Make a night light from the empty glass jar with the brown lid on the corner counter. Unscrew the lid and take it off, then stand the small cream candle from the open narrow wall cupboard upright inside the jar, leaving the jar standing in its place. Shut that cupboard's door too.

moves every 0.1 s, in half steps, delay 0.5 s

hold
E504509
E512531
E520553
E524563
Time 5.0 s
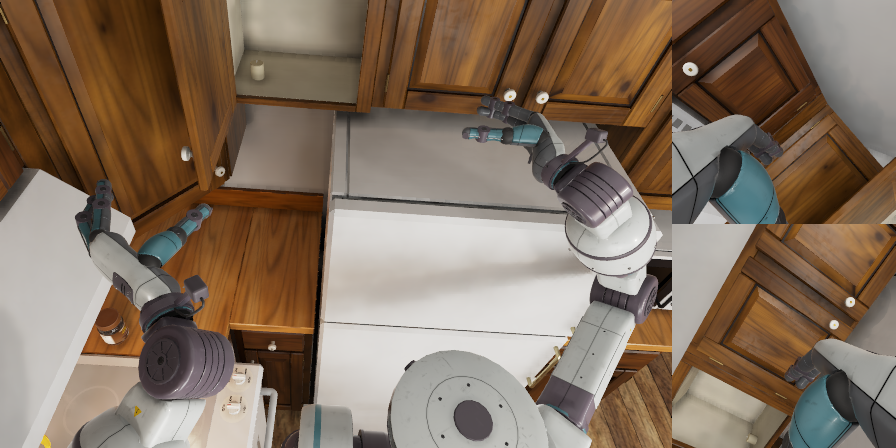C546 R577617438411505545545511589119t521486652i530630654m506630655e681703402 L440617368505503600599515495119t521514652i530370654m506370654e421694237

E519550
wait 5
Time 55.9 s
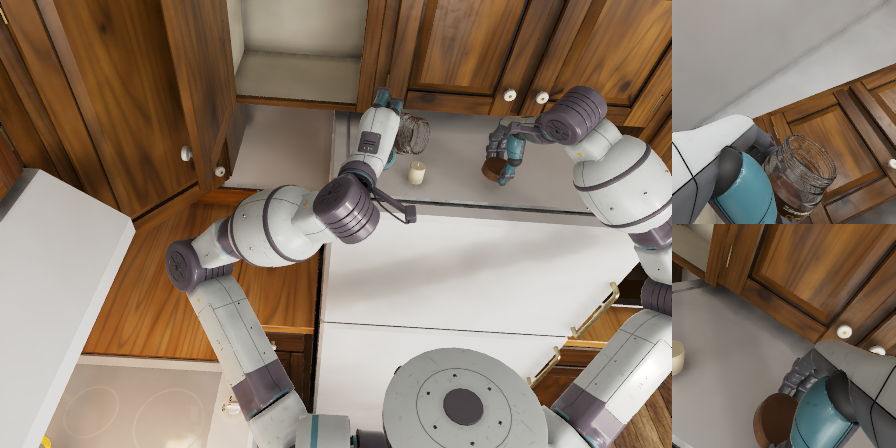C546 R608665461498600500496500600064t523513653i531597655m506597655e688675378 L532624436528553580503583444067t521485653i530399655m506396655e439697405

L501496496501498501500
R503500500
L504498499
hold
hold
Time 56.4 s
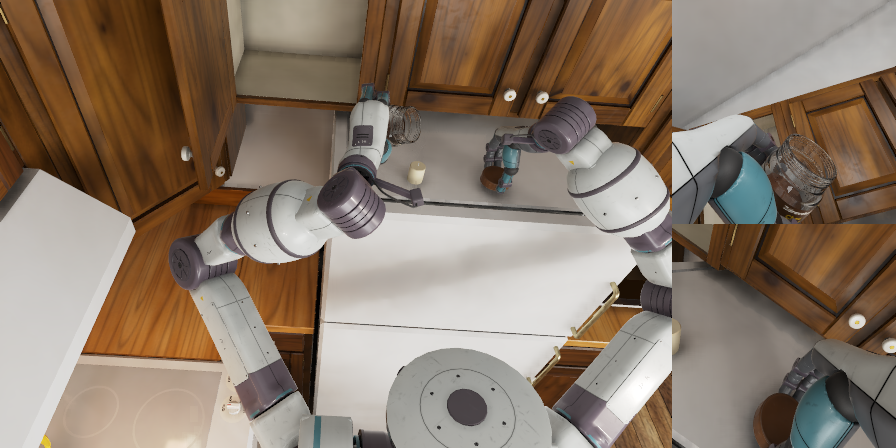C546 R608670461500600500495500600064t523512653i529597655m506597655e689678379 L529624437526553580514580442067t521485653i530399655m506396655e440696405

L494498500
L496496499
R499500499
Rt501540492m501487497
R500500500
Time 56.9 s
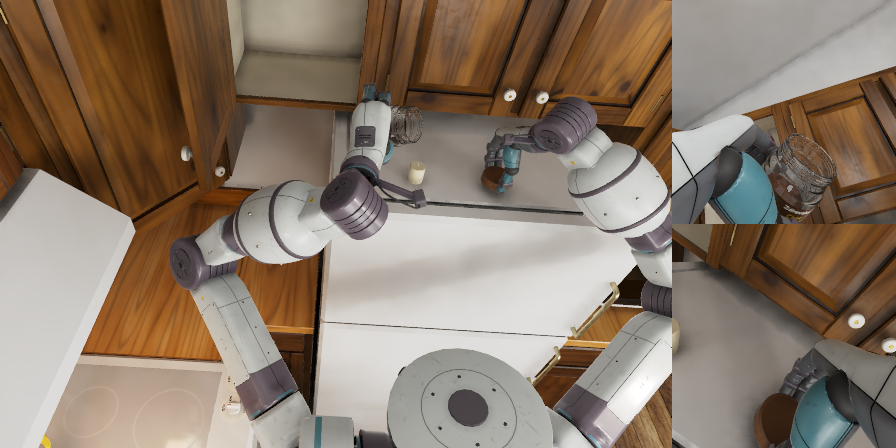C546 R609670461500600500495500600064t523512653i529597655m506597655e689678379 L530624436525553581514581443067t522485653i530399655m506396655e440695405

hold
R500502500
R500506497
R501510499
R501512499
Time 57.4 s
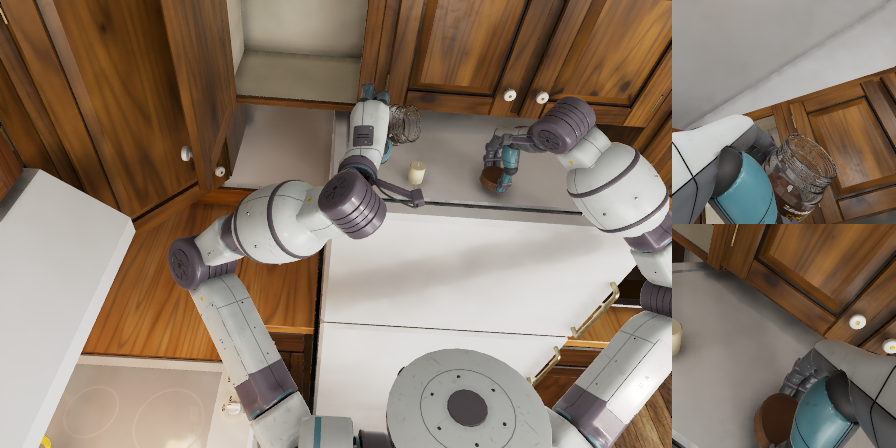C546 R609670461500600500495500600064t522513653i529597655m506597655e689678379 L529623436525553581514581443067t522485653i530399655m506396655e440695405

R500512500
R500512500
R499512501
R500512500
R499512499
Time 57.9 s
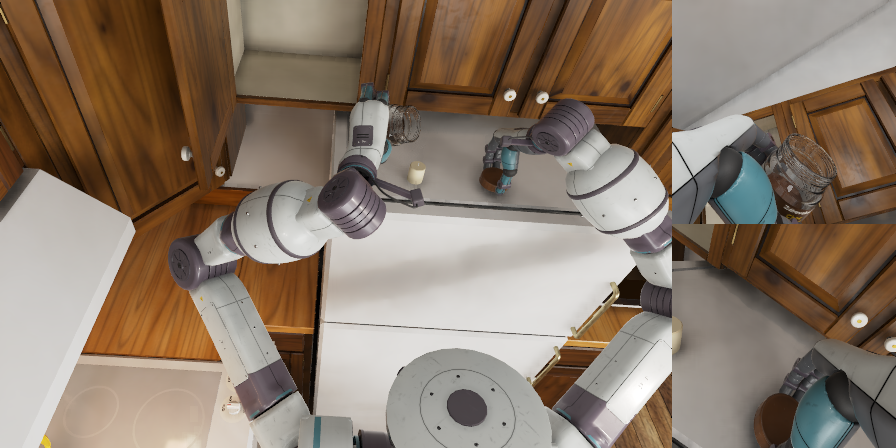C546 R609672461500600500495500600064t522513653i529597655m506597655e690679379 L529623436525553581514581443067t522485653i530399655m506396655e440695405

R500500500
hold
hold
hold
hold
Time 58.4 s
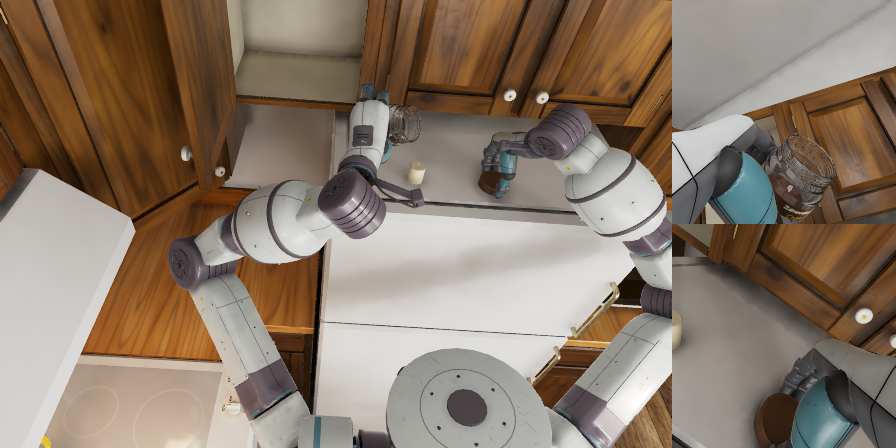C546 R608674461500600500495500600064t521513653i529597655m506597655e690680379 L529623436525553581514581443067t522485653i530399655m506396655e440695405

hold
Rt501522498i500485498m501492499
R501500499t500502500i500499500m500499500
Rt500499500i500501500m500501500
hold
Rt500501500i500501500m500501500
Rt500500499m500501500
Rt500496500i499504500m500504500
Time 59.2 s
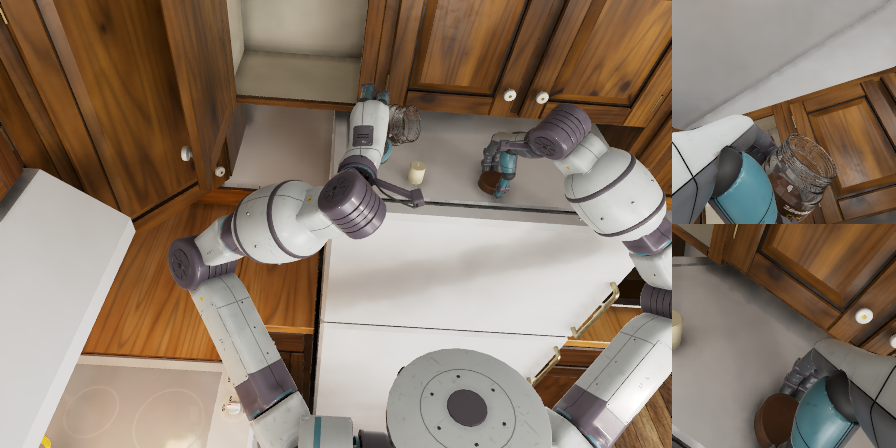C546 R609674461500600499495501600065t521512653i530597655m506598655e690680379 L529623436525553581514581443067t522485653i530399655m506396655e440695405

Rt500495500i500509500m500509500
Rt500494501i500511500m500510500
Rt500498501i500507500
hold
Rt500501500
R500490500
R499472499
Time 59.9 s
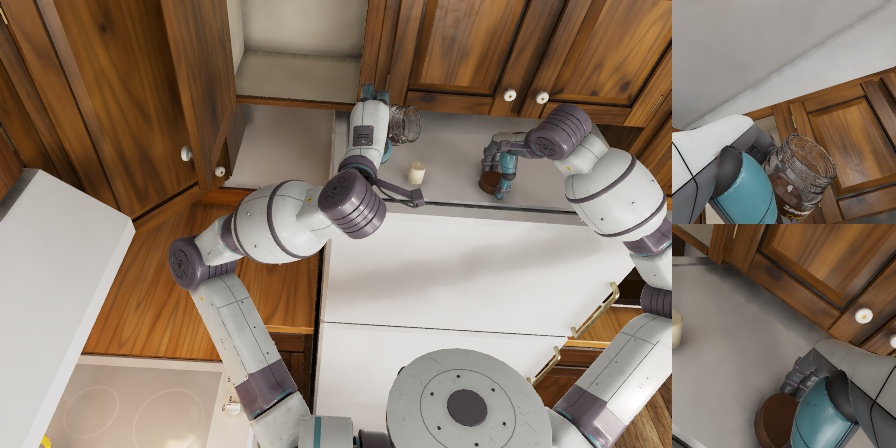C546 R609674461500600500495500600079t521506653i529606655m506606655e690680379 L529623436525553581514581443067t522485653i530399655m506396655e440695405

R496448496503502503500t500501500
R489426494506506508500
R477420489509512520500
R457430483514520537500
R443456480516526549500e514502486
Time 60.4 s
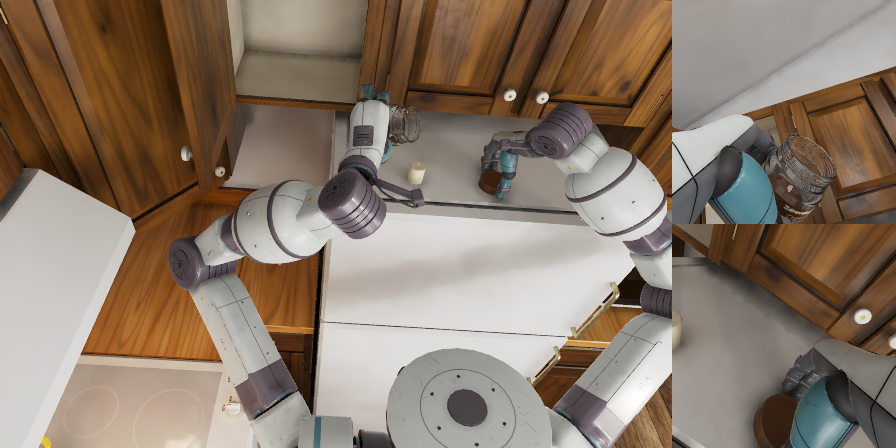C546 R609672461500600500495500600085t521505654i529610655m506610655e689679380 L529623436525553581514581443067t522485653i530399655m506396655e440695405

R436486482513528555500e525516486
R432506483510526558500
R431512485510526558500
R433514485509524557500
R441510486506520551500
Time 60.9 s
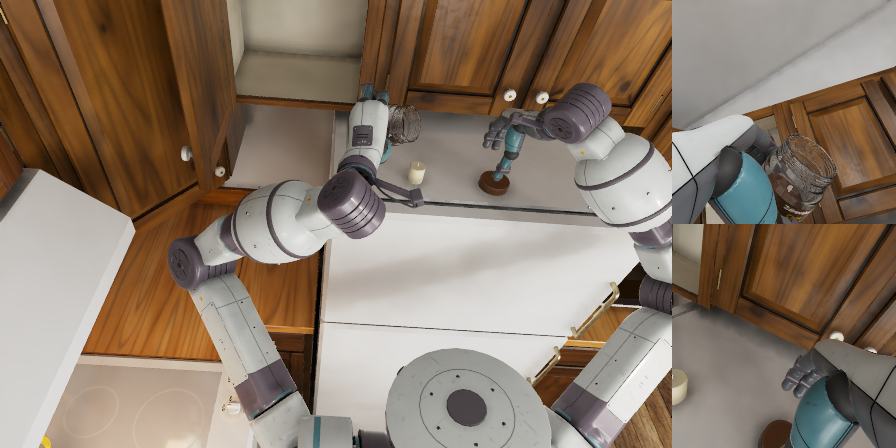C546 R599655459477597510510492599084t521506654i529610655m506611655e687674378 L529623436525553581514581443067t522485653i530399655m506396655e440695405

R453510487504514541500
R466508492502510530500
R480504494501506518500
R492500497500502508500
hold
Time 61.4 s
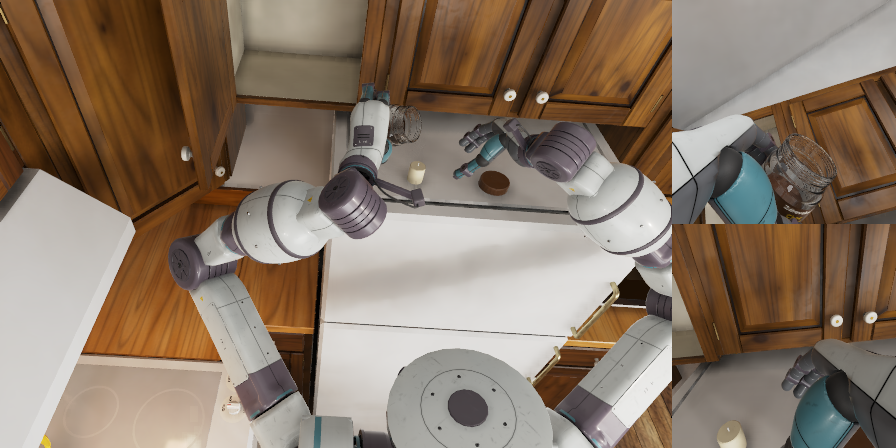C546 R581656456439574527535495593084t521506654i529610655m506611655e693681377 L529623437525553581514581443067t522485653i530399655m506396655e440695405

hold
hold
hold
R501500499
R503500500
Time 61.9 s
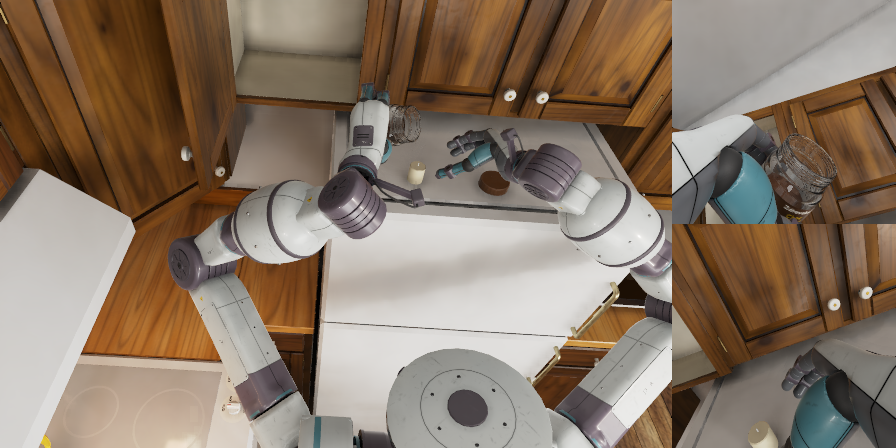C546 R575656455430564531540499591084t521506654i529610655m506611655e694683378 L529623436525553581514581443067t522485653i530399655m506396655e440695405

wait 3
Rt500499500m500499499
Rt500496500i498505500m500488498
Rt501489500i496512500m501462480
Rt501484499i494513499m502452457
Rt500485498i494513498m502462445
Rm502483462
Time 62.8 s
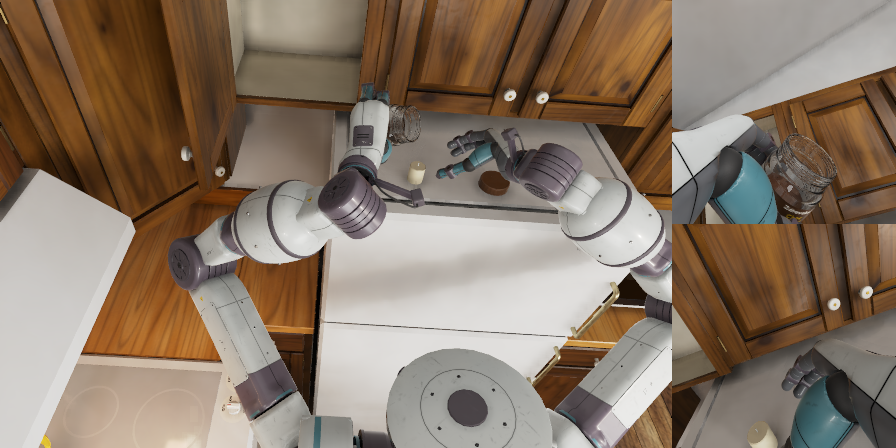C546 R576656455430564531540499592084t521506654i529610655m506610655e694683378 L529623436525553581514581443067t522485653i530399655m506396655e440695405

Rt500497499
Rm500499495
hold
hold
hold
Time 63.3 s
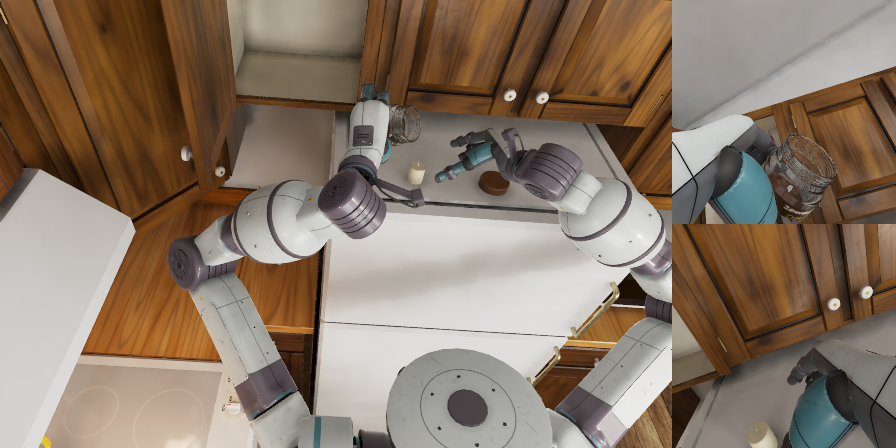C546 R576656455430564531540499591085t521487652i522629653m508556598e694683378 L529623436525553581514581443067t522485653i530399655m506396655e440695405

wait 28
R499500499t500503501i500497501
R490510504t500509501i500490502e497496500
R480520511t500512501i500487502
R468532519t500512501i500487501
R461538523t500511500i500489500
R459542524t500511500i500490500
R462538521499502501500t500511500i500490500
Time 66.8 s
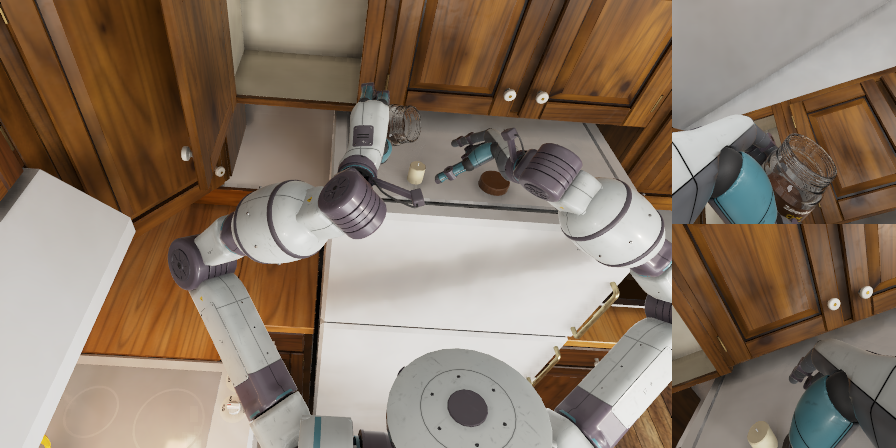C546 R575657455430564531540499592079t521490653i521625654m508555593e694683378 L529623436525553581514581443067t522485653i530399655m506396655e440695405

R469528514t500503500i500498500
R476520507t500514500i501487500m500500497
R489512503t500501500i500498500m500500499
Rt500502500i500499500
Rt500498500m500500501
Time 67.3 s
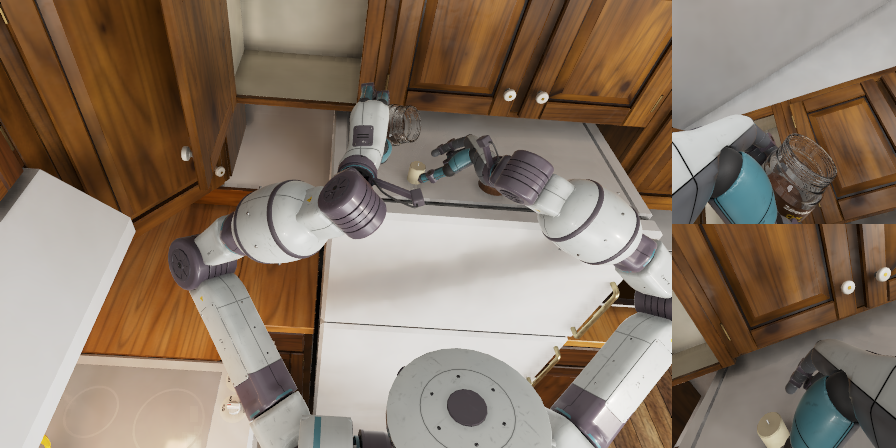C546 R566666461430564531541500591051t522509653i522606655m508555593e689684384 L529623437525553581514581443067t522485653i530399655m506396655e440695405

Rm500500501
Ri500499500
Rt500504500i500495500
Rt500508500i500492500
Rt500510500i500490500
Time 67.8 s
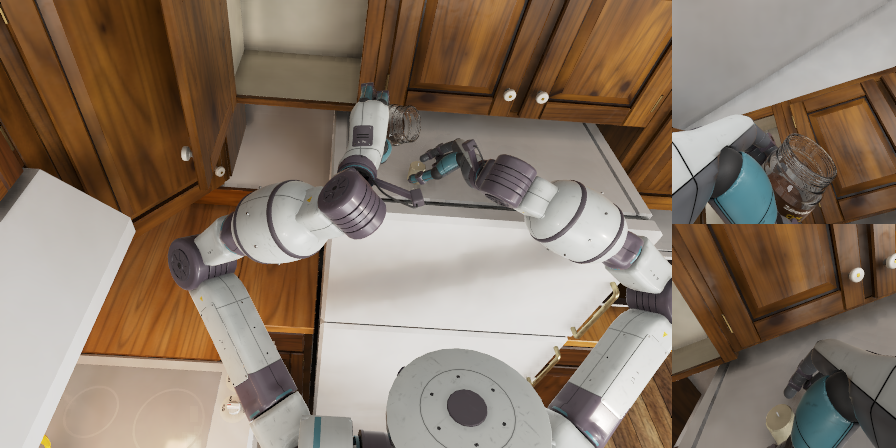C546 R563669462430564531541500591043t522514653i522601655m508555592e688684386 L529623436525553581514581443067t522485653i530399655m506396655e440695405

Rt500511500i501489500
Rt500510500i501489500
Rt500510500i501494500
Rt500509500i500494500
Rt500501499i500495499
Rt500506498i501487497m500500497
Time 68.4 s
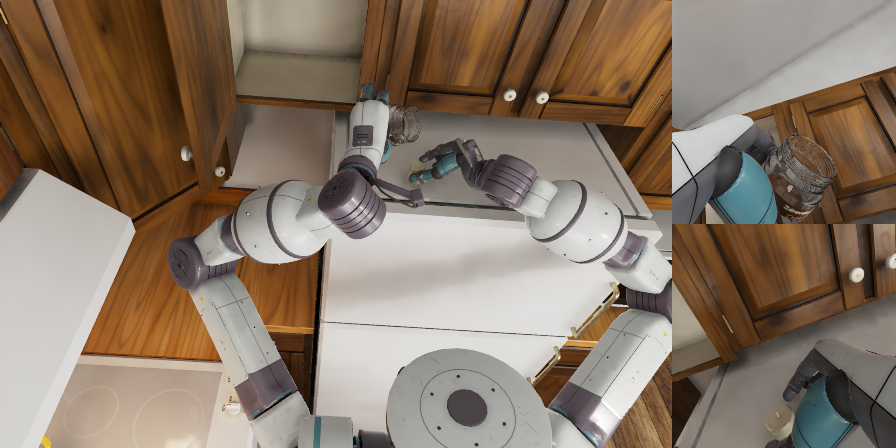C546 R563669462430564531541500591027t522524654i522590655m508555593e688684386 L529623436525553581514581443067t522485653i530399655m506396655e440695405

Rt501513496i503482495m500499496
Rt502517495i503483495m500500496
Rt502519495i503482495m500500496
Rm500500496
Rm500500496
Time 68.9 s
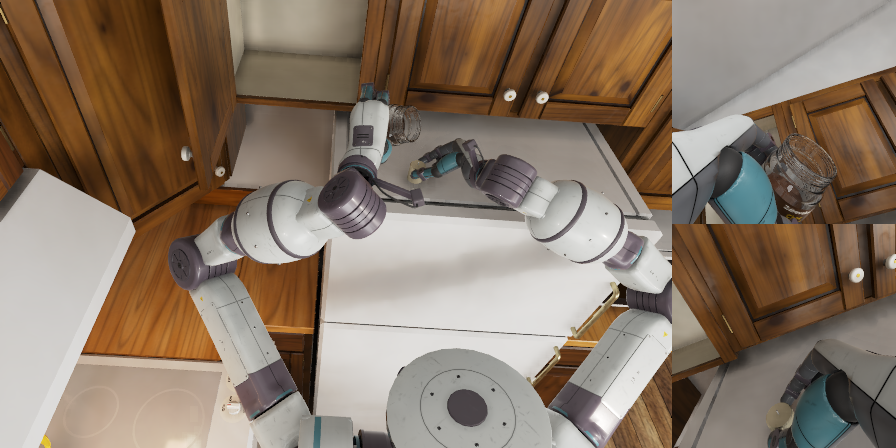C546 R563669462430564531541500591019t521530654i523584655m508555593e688684386 L529623436525553581514581443067t522485653i530399655m506396655e440695405

Rm500500496
hold
R500496500m500500496
R500478500
R501456493499500501500
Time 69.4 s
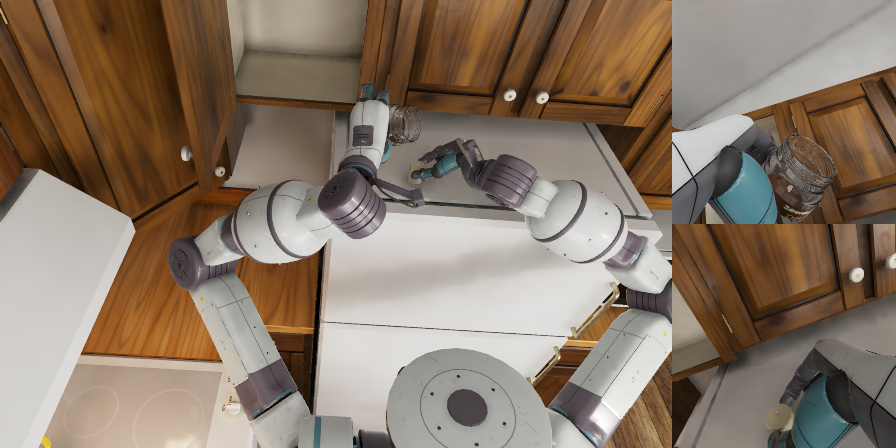C546 R563669462430564531541500591017t521530653i523582655m508554586e688684386 L529623436525553581514581443067t522485653i530399655m506396655e440695405

R507436470496506513500t502518496m500501498e500472480
R515426445493512524500
R528420418493520535500
R535420402495524542500
R535420399499528547500
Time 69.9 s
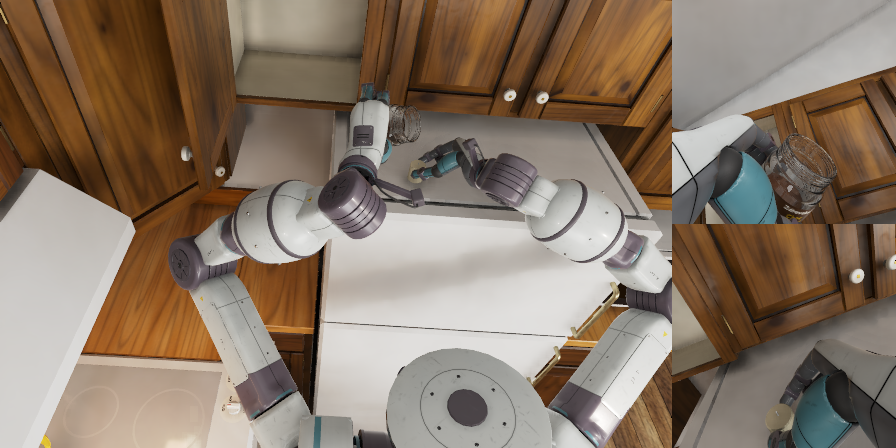C546 R563666462430564531541500591017t521530653i523582655m508555580e687683386 L529623437525553581514581443067t522485653i530399655m506396655e440695405

R529422399504530549500e525474443
R524422402514530551500
R519424401526528551500
R522430404536524549500
R521436414541518546500
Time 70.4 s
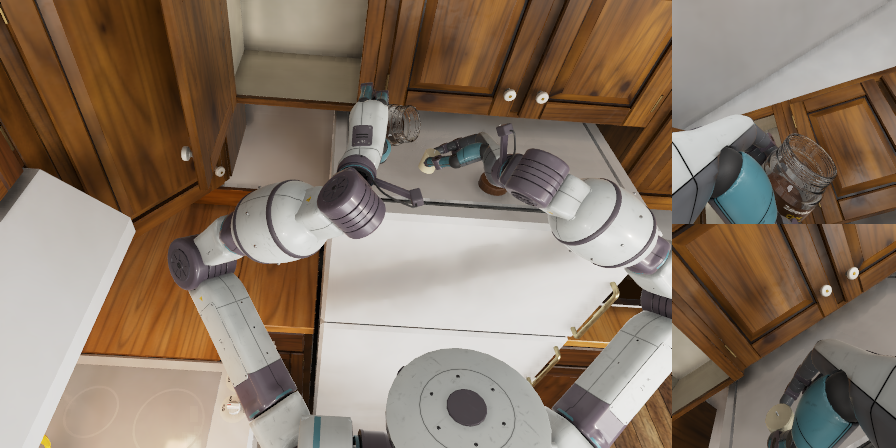C546 R568646445420545540552517584018t521530653i523582655m508556579e692677375 L529623436525553581514581443067t522485653i530399655m506396655e440695405

R491440441547510538500
R450446473550504527500e468476521
R414464505542498514500e448470544
R403480522530494504500e444474551
R418490523520494500500
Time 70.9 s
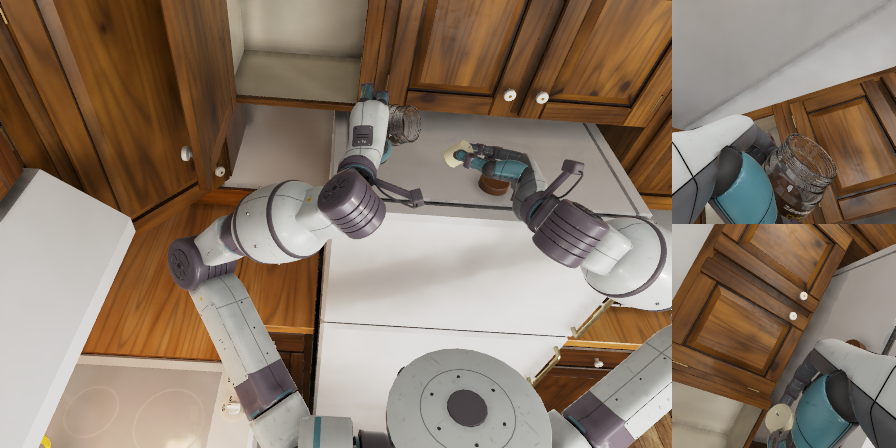C546 R574625421423497563561527575018t521530653i523582655m508556579e698674363 L529623436525553581514581443067t522485653i530399655m506396655e440695405

R446494514513496499500
R477496503508498500500
hold
hold
hold
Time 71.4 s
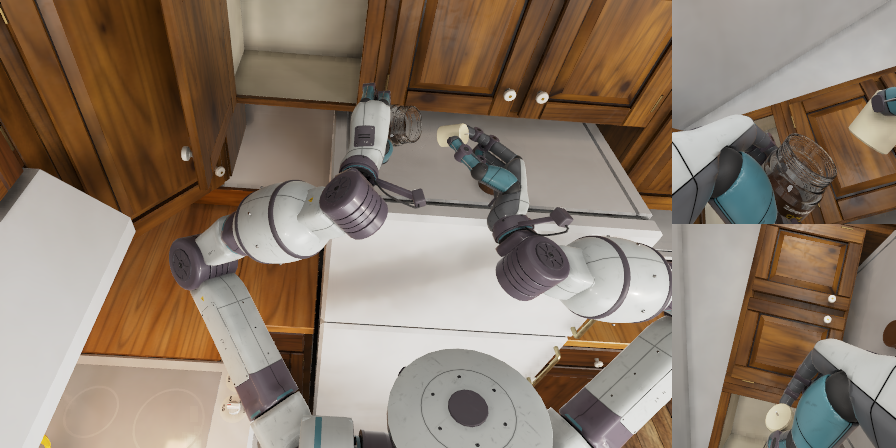C546 R559613418426465557558510581018t521530653i523582655m508556579e686667372 L529623437525553581514581443067t522485653i530399655m506396655e440695405

hold
Rt503519496
R497500500
hold
hold
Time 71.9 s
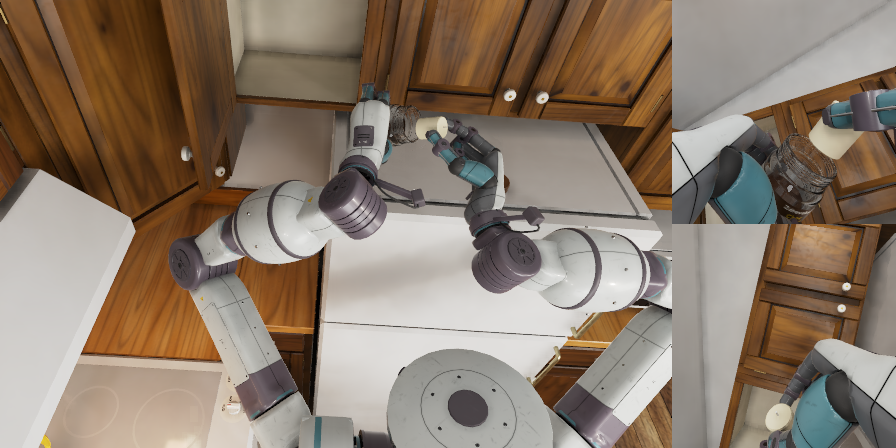C546 R555612418425462554557506582018t521530653i523582655m508556579e684667375 L530623436525553581514581443067t522485653i530399655m506396655e440695405

hold
hold
hold
R492508511
R487514521
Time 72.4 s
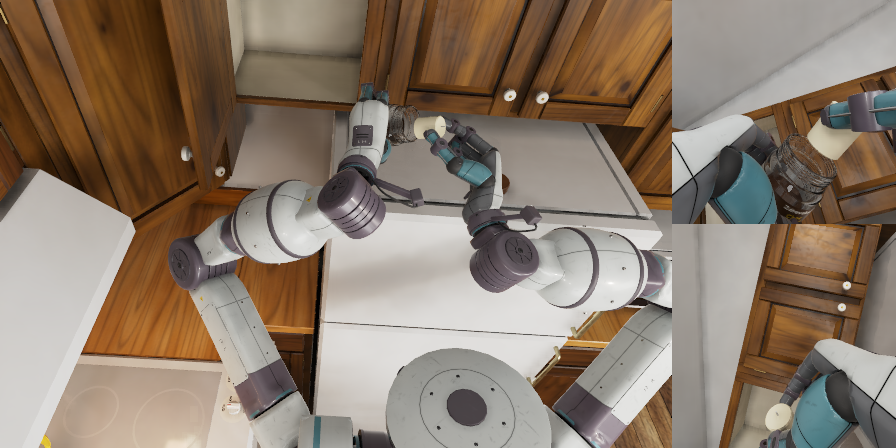C546 R554612419425462554557506582018t522530653i523582655m508556579e684667375 L529623436525553581514581443067t522485653i530399655m506396655e440695405

R482520527
R479518524
R476516518
R479512513
R487508504
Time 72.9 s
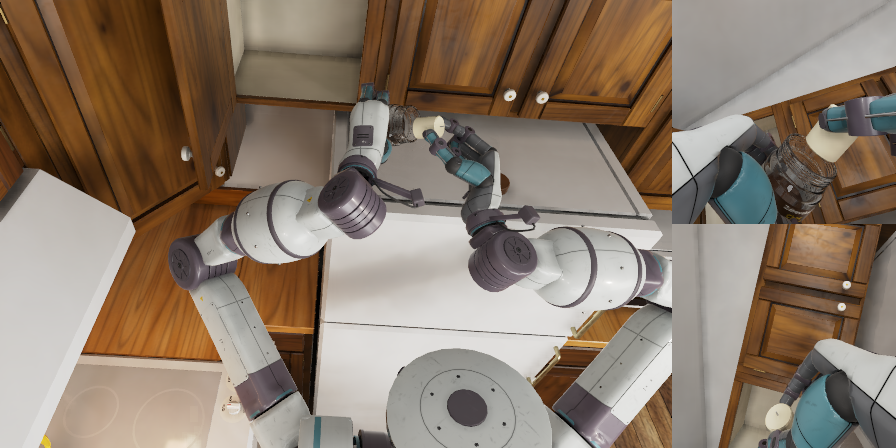C546 R553614421425462554557506582018t522530653i523582655m508556579e682667376 L529623436525553581514581443067t522485653i530399655m506396655e440695405

hold
hold
hold
hold
hold
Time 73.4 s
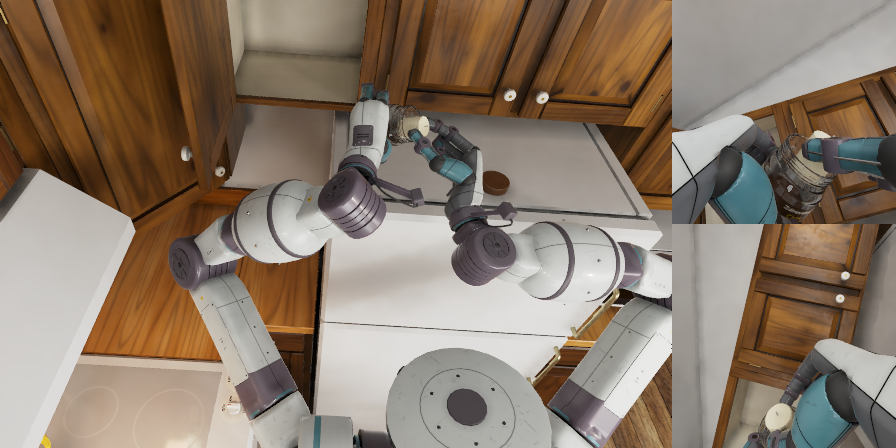C546 R548618425425462554557506582018t522530653i523582655m508556579e679668381 L529623437525553581514581443067t522485653i530399655m506396655e440695405

hold
R501498499
Re504496493
hold
hold
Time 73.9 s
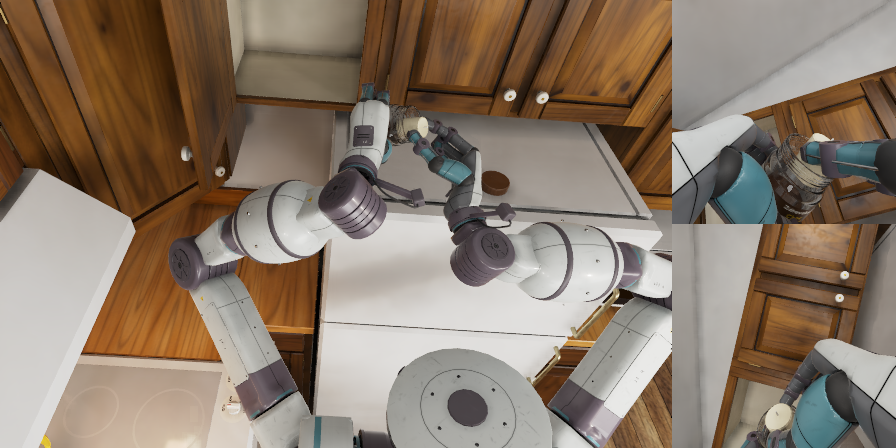C546 R548618425425462554557506582018t522530653i523582655m508556579e679668381 L529623437525553581514581443067t522485653i530399655m506396655e440695405

hold
Rt501509498i501491498
R500500500t501500500i500499500
Rt500499500i500501500
hold
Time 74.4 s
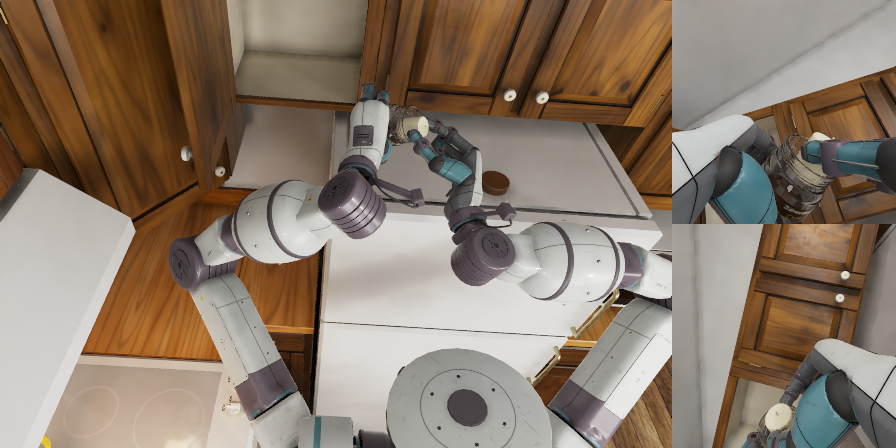C546 R548618425425462554556506582018t522530653i523582655m508556579e679667380 L529623436525553581514581443067t522485653i530399655m506396655e440695405

Rt500499500i500501500
hold
Rt500495500i499505500m500500501
Rt500493500i499510500m500499506
Rt500493500i499510500m500498509
Rt500496500m500498509
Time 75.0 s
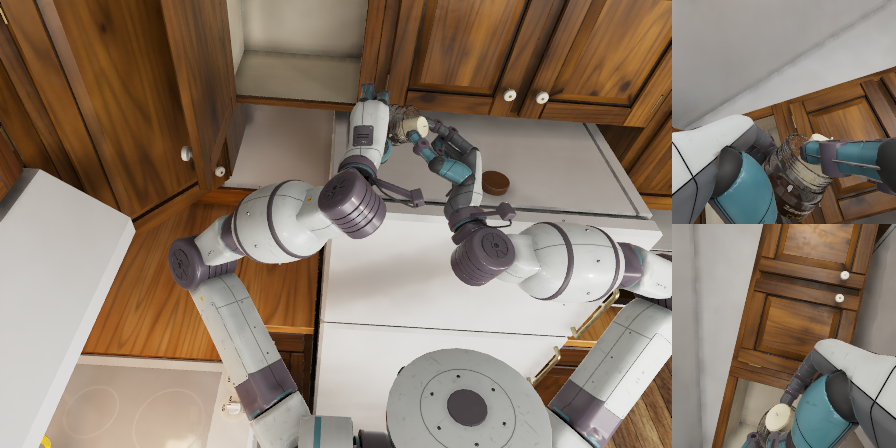C546 R548618425425462554557506582021t522528653i523584655m508556579e679667380 L529623436525553581514581443067t522485653i530399655m506396655e440695405

Rt500499500m500500507
Rm500501505
hold
hold
Rm500500501
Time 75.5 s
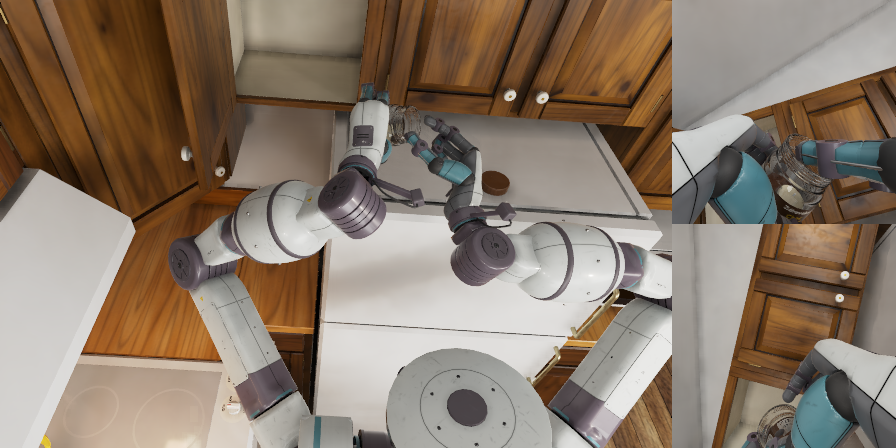C546 R548618425425462554557506582033t521521653i522595655m508553588e679667380 L529623437525553581514581443067t522485653i530399655m506396655e440695405

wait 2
R515494487t500497500i500503500 L482506507501502493500
R535488476t500493500i500506500 L462518519501502484500
R555480462t500490500i500509500 L435534534503504475500
R562476454499498499500t500489500i500511500 L420546541503504466500
R551480457492494503500t500489500i500511500e548512455 L405562550498502459500e428620473
R531486469480488509500t500489500i500511500e530506467 L404574549493498459500
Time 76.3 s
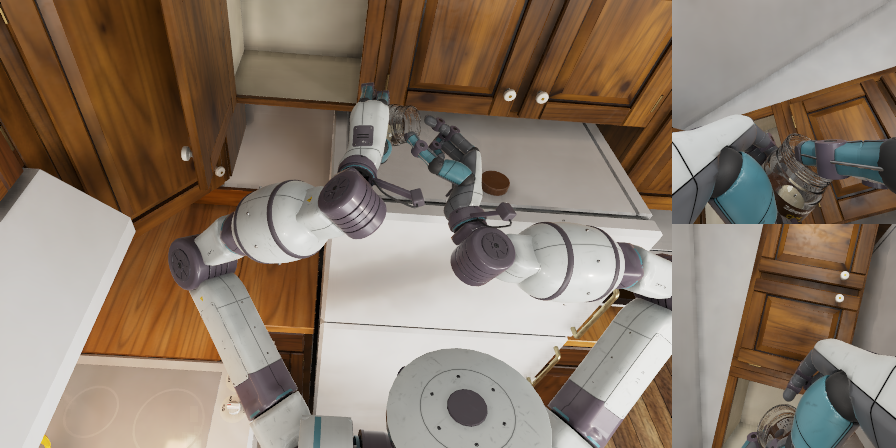C546 R548618425425462554557506582034t521521653i522596655m508554593e680667379 L529623436526553581514581443067t522485653i530399655m506396655e439697405

R499494484473484513500t500489500i500510500e506498491 L408584547484492459500
R475502500469482514500t500489500i500510500e487492510 L417592544476488462500t502464492i499521497m500512498
R463508511468482516500t500489500i500510499 L432604546464488462500
R463506511465484516500t500491499i500508498 L444610546459490462500e476560476
R466502509468486516500 L451604541469496461500e467564459
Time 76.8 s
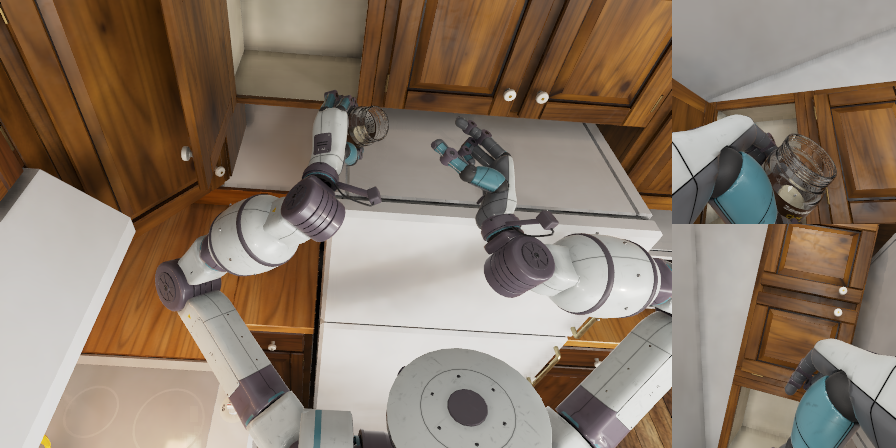C546 R562613416424463554554510583056t521506653i522611655m508554593e691671370 L512635447541543581534575443067t522485653i530399655m506396655e423723400

R466502506469486514500 L448594536480498460500e459580445
R460502503469488514500 L442594530491492466500e460588438
R455504503465490516500 L438598531500482475500e466586435
R452506506462492516500 L445610527499474484500e469574435
R453506507462494516500i500503499 L455616517493470490500t504465493i500520497e474558441
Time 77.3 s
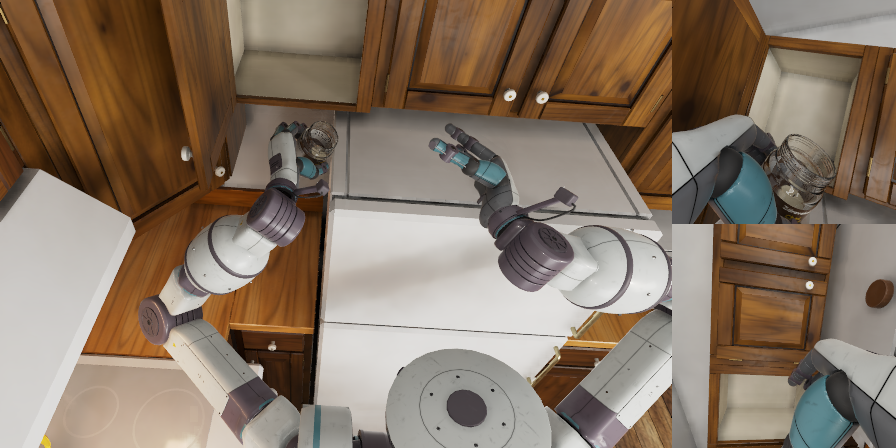C546 R555614416421467552538541583081t521489653i522625654m508554593e685668374 L493661458551546573560541432067t521485653i529399655m506396655e414743391

R453504507463494514500 L460618506490470493500e477544441
R453502504465494516500 L459618496487472493500e476540439
R449500503463496517500 L448616490487472493500e474534432
R445498502463496517500 L435610492489472492500e474528429
R441498500463496517500 L424602498493470493500e474522424
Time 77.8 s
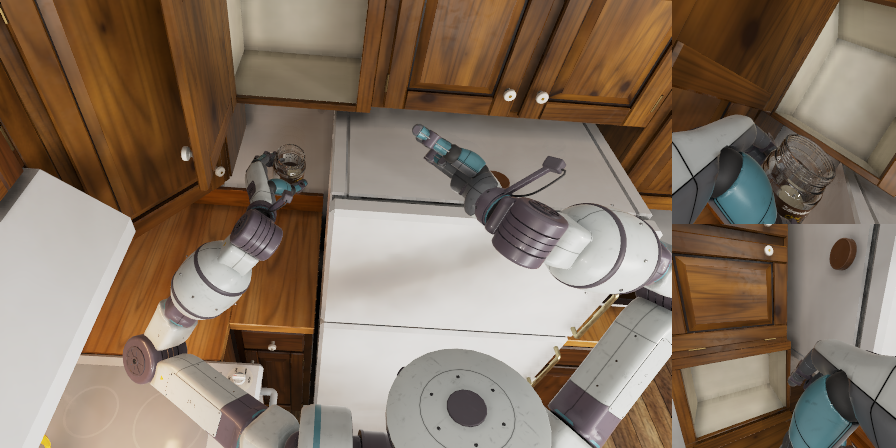C546 R544615418421472554523569569081t521488652i522625654m508554593e674663381 L479687466552537577576521439067t521485653i529399655m506396655e405763374

R441504503463498517500 L419602502494472494500e477520424
R443500500465500519500 L421590503497474497500t503464492i499521497m501513498e478516425
R448502502466500517500 L422584502500476497500e483516427
R450500499469500517500 L424576498503476500500e486514429
R453500499473500516500 L429572495506480500500t504463492i500522497e498536436
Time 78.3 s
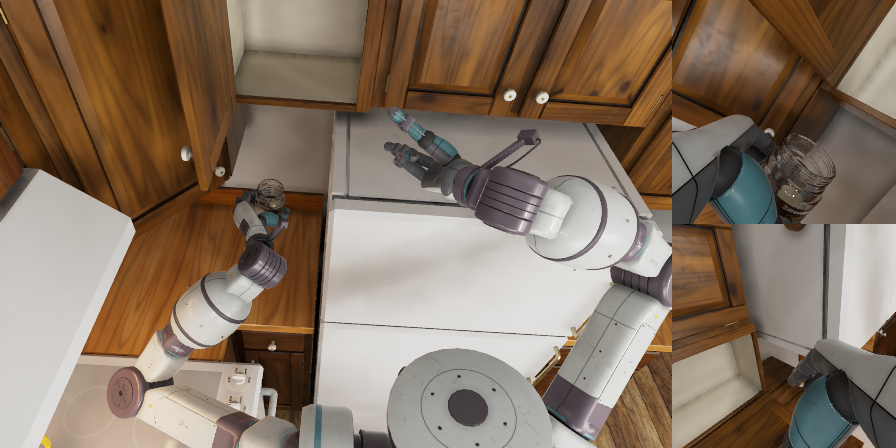C546 R531616419422479559508590543082t521488652i522626654m508554593e660659387 L465716466534540585590510459067t521485653i530399655m506396655e398773356

R455502500473500516500 L431570490507482501500e518574448
R453500502473500516500 L426570489506482503500e535600450
R449498503473500519500 L421572486506482503500e534590440
R445498502470502521500 L416576482506482503500e525568426
R441504500468502521500 L414584474506484503500e525558418
